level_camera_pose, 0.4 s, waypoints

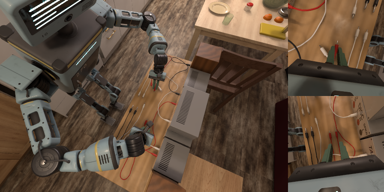R -6 734 148, 21 86 46, 91 1 -42, 22. L 62 819 470, -14 86 -48, -95 1 30, 10. Base. Camera 844, -2 90 44, 100 2 0
R499684287521586546591501458022 L516705367486586452405501530010 B500500500

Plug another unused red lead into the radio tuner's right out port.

R504693297521587545590501457022 L524693365503586449400501495000
